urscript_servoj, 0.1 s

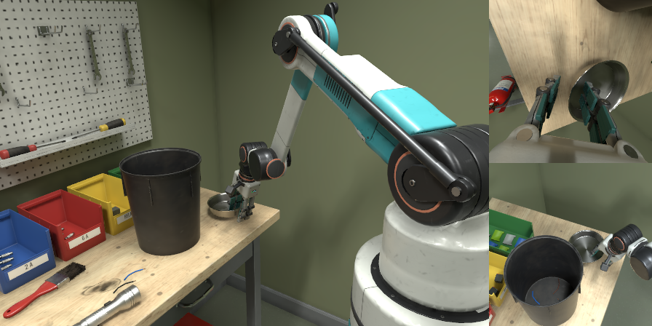R joints 77 68 151 5 69 76, 226 -740 36, 16 -33 -93, 42 -83 37, 48. Torso joints 342. Camera 392 427 658, -15 -92 -35, -98 17 -3
servoj([1.3374, 1.1786, 2.6369, 0.0819, 1.1980, 1.3216])
rq_move(153)
set_torso([0.342])

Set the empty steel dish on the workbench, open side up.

servoj([1.3374, 1.1774, 2.6372, 0.0815, 1.1973, 1.3216])
rq_move(140)
